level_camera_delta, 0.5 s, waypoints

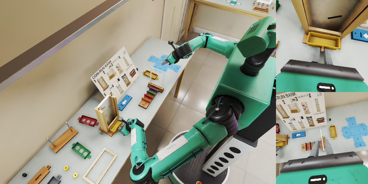R 181 845 953, -53 78 33, 53 0 85, 22. L -127 1122 578, -55 77 33, 52 0 86, 15. Base. Camera 1936, 0 78 63, 100 1 0

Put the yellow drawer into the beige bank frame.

R500500500500499501500 L495500502501499500495 B500501500
